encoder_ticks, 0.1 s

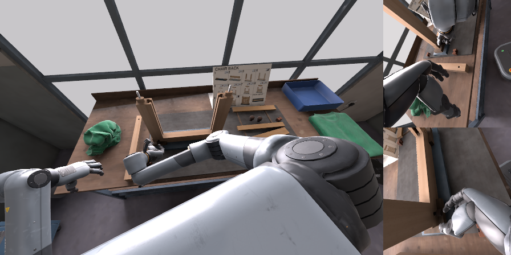R joints 41 8 -85 79 12 -97 -118, 506 25 81, 87 -3 -49, -40 -61 -68, 15, tips 17 25 123, 25 69 125, 6 44 75, -13 40 66. L joints -13 26 6 129 47 -92 -51, 407 317 175, 3 22 -97, -48 86 18, 80, tips 17 1 123, 28 -94 125, 6 -95 125, -17 -95 121. Torso joints 798. Base. Head -24 55. Camera 116 -29 742, 52 -23 -82, -41 -91 0
2516,2144,1079,2945,2185,948,709,15,17,25,123,25,69,125,6,44,75,-13,40,66,1898,2349,2111,3515,2578,1003,1471,80,17,1,123,28,-94,125,6,-95,125,-17,-95,121,798,0,0,2048,1776,2674

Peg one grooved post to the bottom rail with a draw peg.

2523,2142,1084,2936,2190,953,703,15,17,25,123,26,68,125,6,44,74,-13,40,67,1898,2349,2111,3516,2578,1003,1471,80,17,1,123,28,-94,125,6,-95,125,-17,-95,121,798,0,0,2048,1776,2674
